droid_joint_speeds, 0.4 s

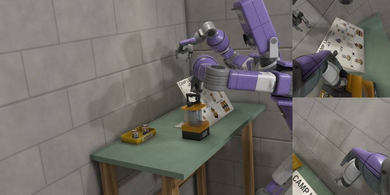R joints 113 79 -35 119 -115 98 -136, 465 -394 381, 32 -11 -94, 89 -30 34, 28, tips 16 17 124, 15 77 126, 6 44 74, -10 40 66. L joints 131 14 -86 107 87 -58 8, 418 -151 198, 18 2 -98, -7 100 0, 16, tips 16 -24 124, 16 -67 125, 6 -44 68, -10 -41 59. Torso joints 388. Base. Camera 588 1597 643, 5 -97 -23, -99 -3 -11

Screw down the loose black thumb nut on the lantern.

[0.00, 0.00, 0.00, 0.00, 0.00, 0.00, 0.00, 0.71, 0.000, 0.000, 0.000, 0.000, 0.000, 0.000, 0.000, 0.000, 0.000, 0.000, 0.000, 0.000, 0.29, -0.22, -0.19, 0.18, -0.62, -0.42, 1.79, 0.81, -0.003, 0.002, 0.000, -0.002, -0.010, 0.000, 0.000, 0.003, 0.008, 0.000, 0.002, 0.012, 0.000, 0.000, 0.000, 0.000]
